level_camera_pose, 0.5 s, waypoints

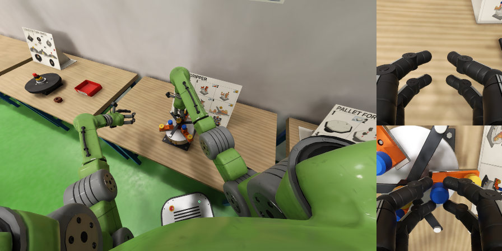R -32 577 465, 0 100 0, 39 0 92, 12, tips 19 -15 146, 18 13 146, -18 13 146, -18 -13 146. L -348 600 476, 33 64 69, 90 0 -43, 19, tips 18 18 147, 18 -18 147, -18 -18 147, -18 18 146. Base. Camera 742, 0 83 56, 100 0 0
R492644366500600500539500592012t500500500i500500500m500500500r500500500 L413650369533564569590500457019t500500500i500500500m500500500r500500500 B500500500

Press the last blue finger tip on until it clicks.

R491638371489599505540500592035t500487500i500514501m500514500r500485501 L413650369533564570590500457020
